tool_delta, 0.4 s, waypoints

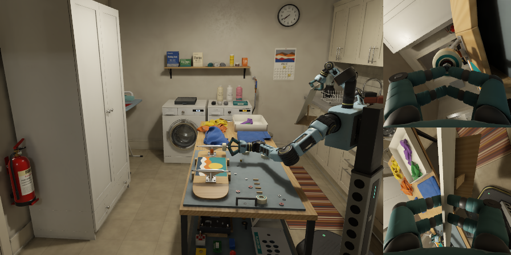R 980 327 2289, -37 90 24, 76 44 -48, 0, tips 19 -7 107, 19 5 107, -19 6 108, -19 -7 108. L 224 622 1784, -100 0 9, -4 88 -47, 3, tips 19 9 109, 19 -10 109, -19 -5 107, -19 5 107. Base. Camera 738, 0 26 96, 100 1 0

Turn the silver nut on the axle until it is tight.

R500499500t500509492i500487490m500486489r500516482 L511485501499500621497t500493495i500511492m500507494r500492494 B500500500
